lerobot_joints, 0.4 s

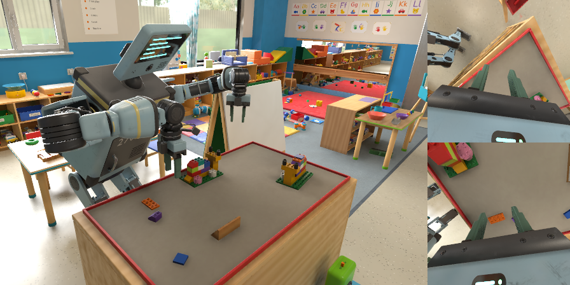R joints 139 41 -97 115 -75 89 6, 444 -159 129, 1 0 -100, 92 -38 0, 54. L joints 130 73 -79 116 102 -107 -22, 421 372 165, 0 -1 -100, 93 38 0, 42. Torso joints 368. Base. Camera 1005 -842 598, -47 80 -38, 86 51 2
{"right_j1.pos": 138.9, "right_j2.pos": 40.7, "right_j3.pos": -96.7, "right_j4.pos": 115.4, "right_j5.pos": -74.7, "right_j6.pos": 88.9, "right_j7.pos": 6.4, "right_grip.pos": 49, "left_j1.pos": 129.8, "left_j2.pos": 72.7, "left_j3.pos": -78.6, "left_j4.pos": 116.2, "left_j5.pos": 102.3, "left_j6.pos": -106.9, "left_j7.pos": -22.1, "left_grip.pos": 39, "t1.pos": 367.6, "forward.pos": 0.0, "left.pos": 0.0, "turn_left.pos": 0.0}

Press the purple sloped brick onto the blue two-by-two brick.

{"right_j1.pos": 135.9, "right_j2.pos": 46.0, "right_j3.pos": -95.5, "right_j4.pos": 116.9, "right_j5.pos": -77.6, "right_j6.pos": 90.2, "right_j7.pos": -31.0, "right_grip.pos": 49, "left_j1.pos": 129.6, "left_j2.pos": 72.7, "left_j3.pos": -78.7, "left_j4.pos": 116.2, "left_j5.pos": 102.2, "left_j6.pos": -106.8, "left_j7.pos": -22.1, "left_grip.pos": 39, "t1.pos": 368.6, "forward.pos": 0.0, "left.pos": 0.0, "turn_left.pos": 0.0}
